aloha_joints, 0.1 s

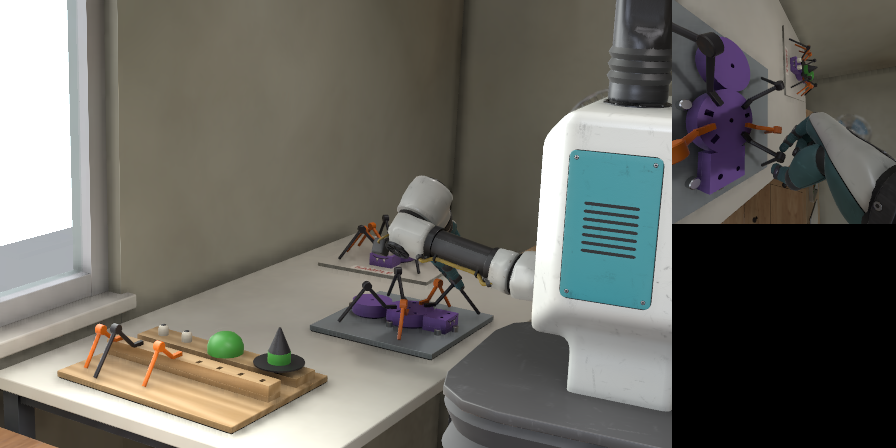R joints 21 38 75 -12 -85 26, 410 -637 87, -43 -37 -82, 66 -75 0, 10, tips 15 29 124, 15 64 125, 7 43 74, -10 40 66, -21 39 59. Torso joints 400. Base. Camera -240 1175 663, 43 -87 -24, -89 -45 3
[0.365, 0.655, 1.300, -0.218, -1.487, 0.459, 0.10, 0.015, 0.029, 0.124, 0.015, 0.064, 0.125, 0.007, 0.043, 0.074, -0.010, 0.040, 0.066, -0.021, 0.039, 0.059, 0.400, 0.000, 0.000, 0.000]

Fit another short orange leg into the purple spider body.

[0.374, 0.652, 1.291, -0.221, -1.484, 0.454, 0.11, 0.016, 0.029, 0.125, 0.015, 0.065, 0.126, 0.007, 0.043, 0.074, -0.010, 0.040, 0.066, -0.021, 0.039, 0.059, 0.400, 0.000, 0.000, 0.000]
